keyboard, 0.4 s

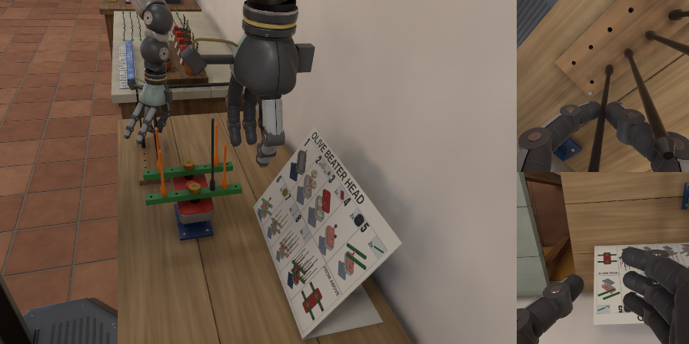R 19 269 432, -1 100 1, -30 -1 95, 34, tips 0 -26 145, 23 25 147, 0 26 147, -23 25 147. L -260 588 992, -4 100 -7, 49 8 87, 1, tips 0 10 144, 23 -96 135, 0 -9 146, -23 -96 135. Base. Camera 746, 4 59 81, 100 -8 0

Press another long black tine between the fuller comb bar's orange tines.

L> d1 r19 s1 x1 index 0 8 4 ring 0 4 3
